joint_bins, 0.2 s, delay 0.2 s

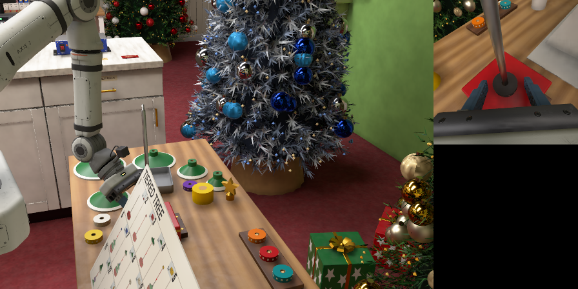R joints -28 60 127 -99 51 9, 464 22 793, 40 -65 -64, -86 -52 0, 64. Torso joints 572. Camera 83 -911 1429, 49 77 -41, 84 -54 0

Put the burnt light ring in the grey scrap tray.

128 128 128 128 128 128 149 128
